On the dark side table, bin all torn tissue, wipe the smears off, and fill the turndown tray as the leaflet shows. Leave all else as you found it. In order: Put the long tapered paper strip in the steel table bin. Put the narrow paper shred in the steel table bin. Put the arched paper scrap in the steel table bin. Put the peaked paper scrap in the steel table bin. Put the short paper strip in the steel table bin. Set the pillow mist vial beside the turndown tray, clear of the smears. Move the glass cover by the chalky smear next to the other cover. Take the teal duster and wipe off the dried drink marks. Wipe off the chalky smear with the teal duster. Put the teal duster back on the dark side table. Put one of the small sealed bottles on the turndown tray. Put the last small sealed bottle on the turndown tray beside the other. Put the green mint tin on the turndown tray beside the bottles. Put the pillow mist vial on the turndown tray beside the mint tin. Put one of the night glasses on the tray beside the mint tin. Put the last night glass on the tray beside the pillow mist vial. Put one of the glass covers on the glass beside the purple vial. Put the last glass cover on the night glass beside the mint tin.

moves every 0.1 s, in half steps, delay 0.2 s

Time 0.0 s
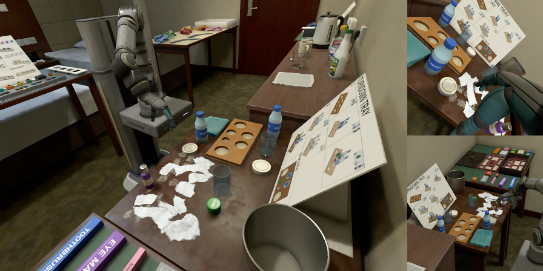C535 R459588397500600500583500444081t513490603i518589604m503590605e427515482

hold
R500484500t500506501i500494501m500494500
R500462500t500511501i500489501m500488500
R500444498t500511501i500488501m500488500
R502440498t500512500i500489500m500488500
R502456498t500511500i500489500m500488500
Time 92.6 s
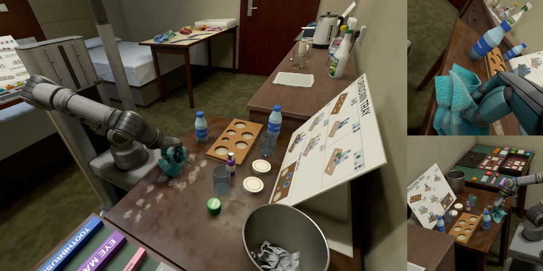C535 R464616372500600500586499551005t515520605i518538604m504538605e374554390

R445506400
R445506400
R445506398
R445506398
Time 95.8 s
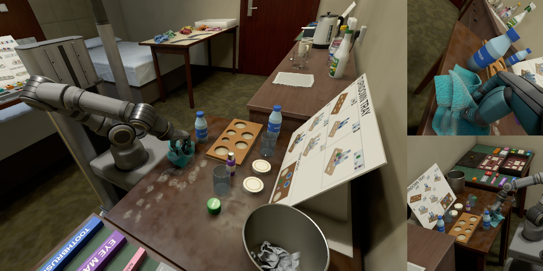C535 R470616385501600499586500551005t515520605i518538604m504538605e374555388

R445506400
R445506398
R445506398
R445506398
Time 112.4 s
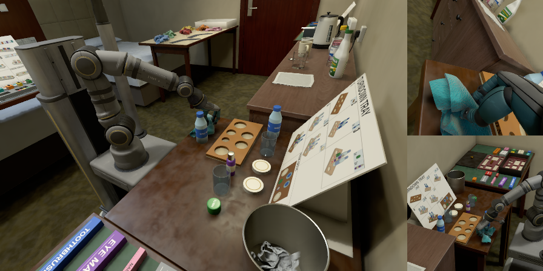C535 R503614434499600501596501527005t514520605i518538604m504537605e409537410

R539500524
R526500516
hold
hold
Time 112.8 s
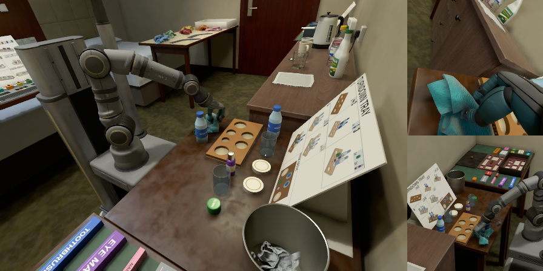C535 R510615438499600501596501527006t514520605i518538604m504537605e416537411

hold
R502500498t501528491i497486492m500493496
R502498498t500518496i499497499m499503500
Rt499499500i501521504m499524503
Rt499485500i501535502m499532501
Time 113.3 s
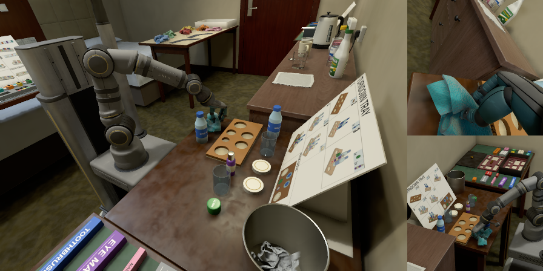C535 R511614438499600501596501527006t514519605i518538604m504538605e416537411

Rt499481499i500534499m500532498
Rt499480499i499521497m500519498
Rt499485498i499510498
Rt499490498i499503499
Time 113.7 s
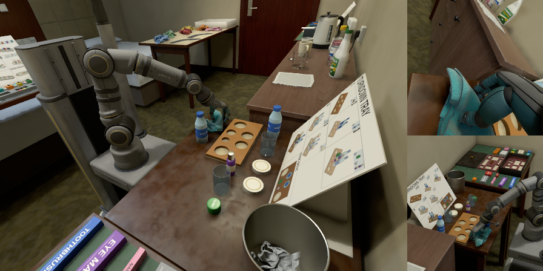C535 R511614439499600501596501527050t513508605i518570607m503571606e416537411

hold
Rt500502501
Rt500506501
R500496498
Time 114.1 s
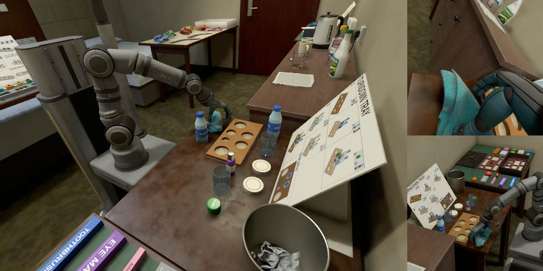C535 R511614439499600501596501527067t512496603i517576605m503576605e416537411

R500474500500492498500
R498444498500482498500
R497404493500468500500
R491376482500458500500t500501501
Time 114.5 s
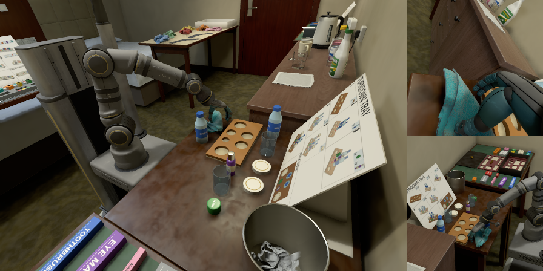C535 R511612439500600501596500529061t512502604i517576605m503576605e415537411

R474370457500448500500
R454382430500442498500
R437412401502442500500
R427440385502446500500e467504477
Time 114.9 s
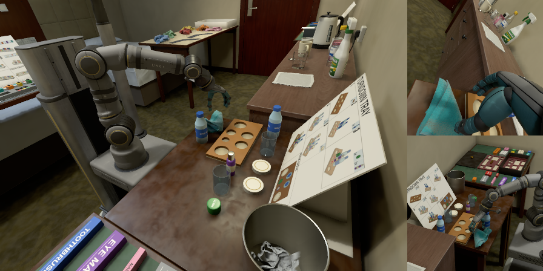C535 R506589432500600500582500558060t512503605i517576605m503576605e409537409

R430464390500454500500
R442480408500464500500
R461502437500476502500
R479520464
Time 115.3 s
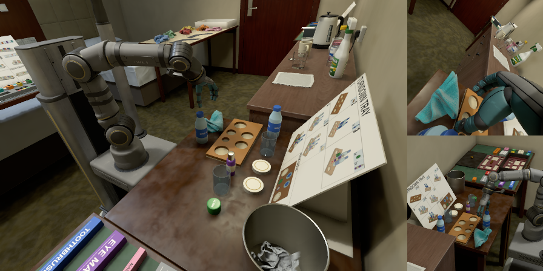C535 R494580414501600501561498579060t512503605i517576605m503576605e403538405

R492522485
hold
hold
hold
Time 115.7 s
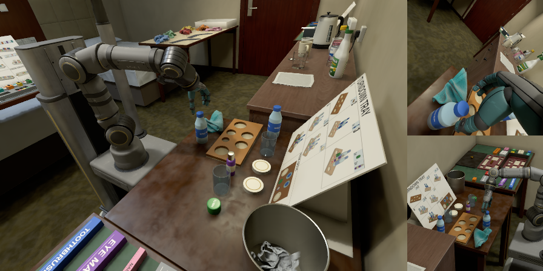C535 R491583409500600501556499583060t512503605i517576605m503576605e403538405

hold
R500512498498498500500t500502500i500493501m500495500
R500522498
R498528498m500495500
R498526498t500502500i501496500m500495500
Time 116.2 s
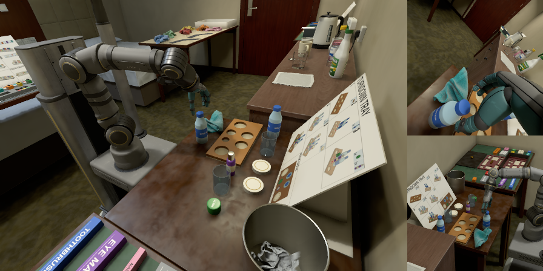C535 R491585409500600500556500583055t512504605i517571606m503572605e403538405

R500516498t500502500i501496500m500495500
Rt500502500i500495500m500495500
Rt500503500i500495500m500495500
Ri500494500m500495500
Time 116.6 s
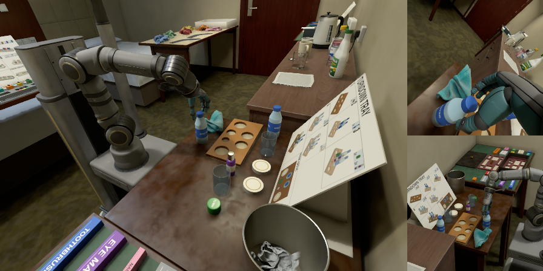C535 R491588409500600500556500583048t512506605i518566606m503567605e403538405

Rt500503500i500493500m500495500
Rt500503500i500493500m500495500
Rt500504500i500493500m500495500
Rt500504500i500493500m500495500
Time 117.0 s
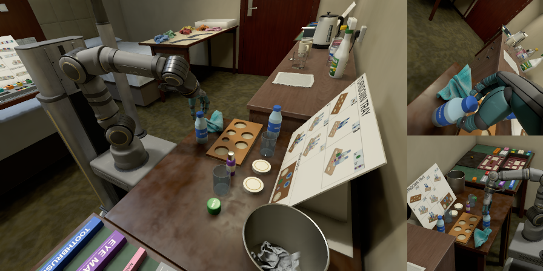C535 R491588409500600500556500583038t512509605i518558606m503561605e403538405

Rt500505500i500493500m500495500
Rt500506500i500493500m500494500
Rt500506500i500492500m500494500
Rt500502500i500497499m500494500
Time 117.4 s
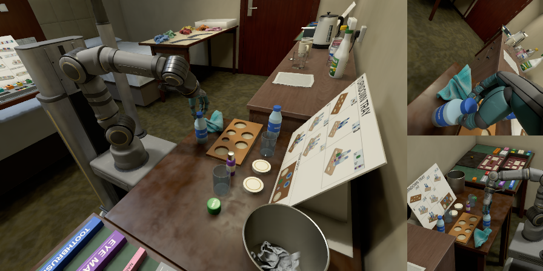C535 R491588409500600500556500583026t512514605i518551606m503554606e403538405

Rm500494500
Rm500494499
Rt501509499i499493499m500499499
Rt501515497i499490497m500499498
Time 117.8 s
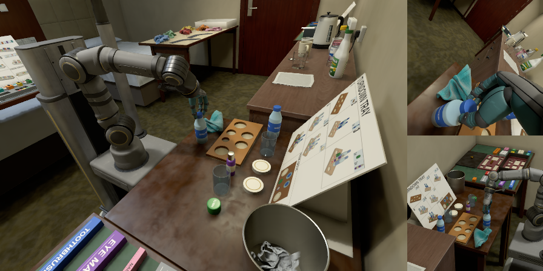C535 R491588409500600500556500583023t512514605i518549606m503549606e403538405

Rt501518496i499489496m501498498
Ri499489496m501496498
Rt501515497
R500496498i499488496m500495498
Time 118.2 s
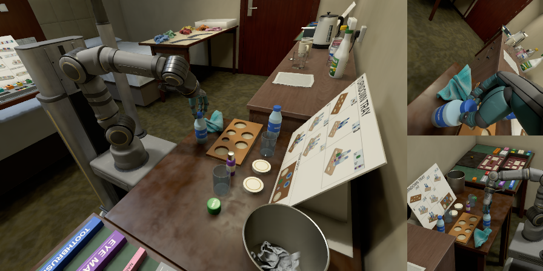C535 R491588409500600500556500583020t512516605i518549606m503550605e403538405

R503474496
R507448491
R524420473
R548408455
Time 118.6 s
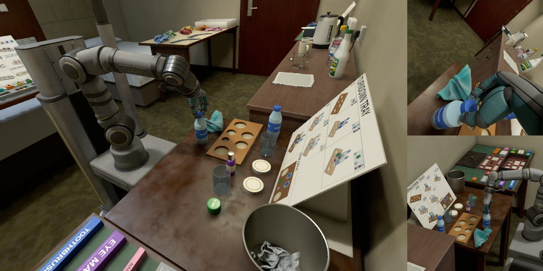C535 R491586409500600500556500583020t512516605i518549606m503550605e404538405

R579420446t503517497i499487495
R603448447t503518496i499486495m500494498
R626488459t503520495i499485494m501494497
R635520469498500500500
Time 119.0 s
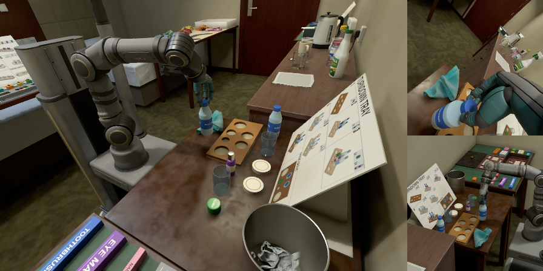C535 R501571401500600500556500583020t512517605i518548606m503550605e421538407

R619544476
R592556482i497486494m500494497
R553554488500500498500
R525546494
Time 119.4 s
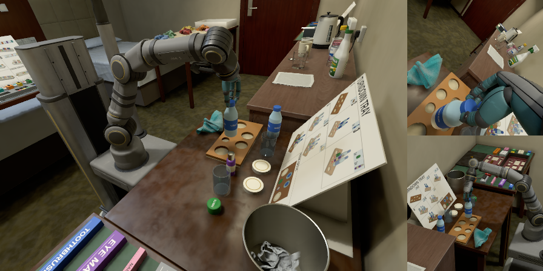C535 R525575395499600499556501583019t512517605i519548606m504550605e445546406

R505526497
R500510498
hold
hold
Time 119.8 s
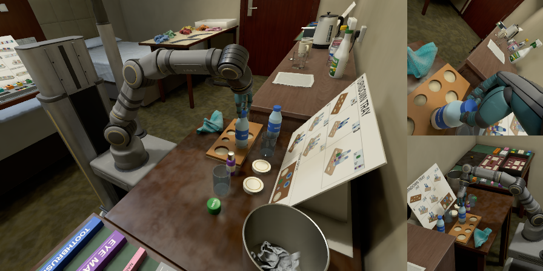C535 R528582395500600499556501583020t512517605i518548606m503549605e447547406

R500500500
R501504504
R503508507498500500500
R503508507498500502500
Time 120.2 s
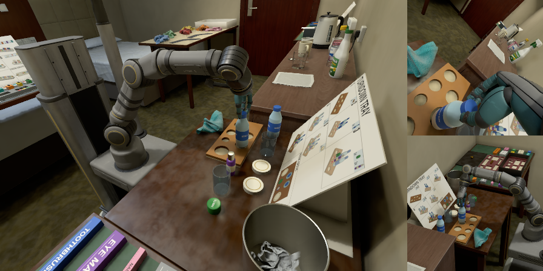C535 R528582395500600499556501583020t512517605i518548606m503549605e447547406

R503508507498500502500
R501508504
R500510502
R500510498
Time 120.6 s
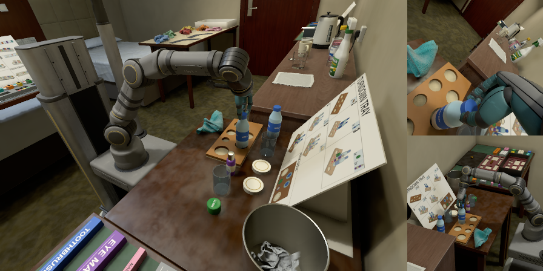C535 R529584396499600498556502583020t512517605i518548606m503549605e447547407

R500510498
R500510498
R498510500
R498510500
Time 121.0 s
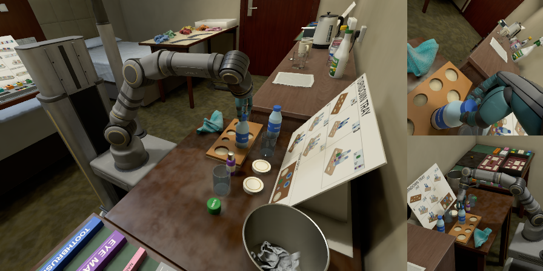C535 R529586396499600498556502583020t512517605i518548606m503549605e447547407

R498508500
R500498498
hold
Rt504520495m500495498
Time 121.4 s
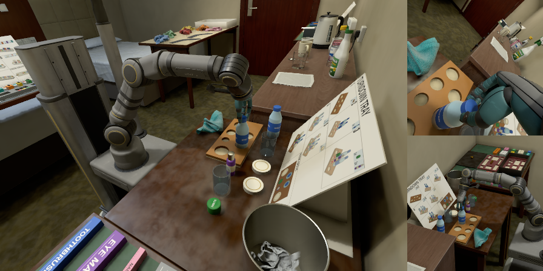C535 R529587396499600498556502583020t512516605i518548606m503549605e447547407

hold
hold
hold
Rt502515497i499489496m501496499
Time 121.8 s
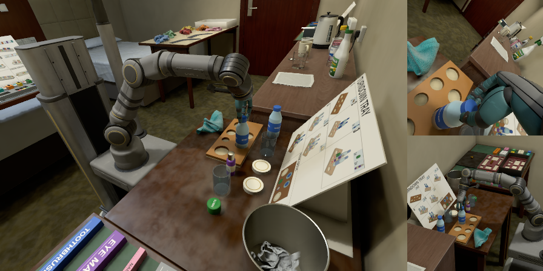C535 R529587396499600498556502583020t512517605i518548606m503549605e447547407

Rt501505500i500496499m500499500
Rt500499500i500501500m500501500
R500494498500502500500t500499500i500501500
R500478500500512500500t500499500i500502500m500502500
R504462501500524500500t500498500i500502500m500503500
R519460509500534498500t500496499i500506499m500508499
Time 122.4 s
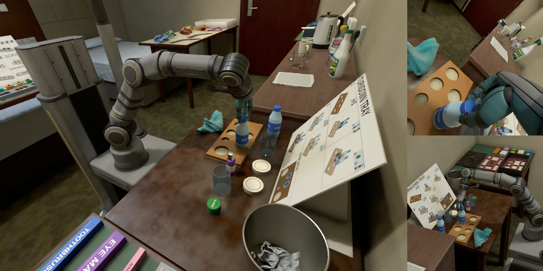C535 R529585396499600498559502581024t512514605i518551607m503552606e447547407

R542472519500542498500t500492500i500515499m500513500
R572484534502554498500t501489500i500519499m500515500
R598492546502566498500t501488500i500519499m500517500
R615496555502574498500t500493500
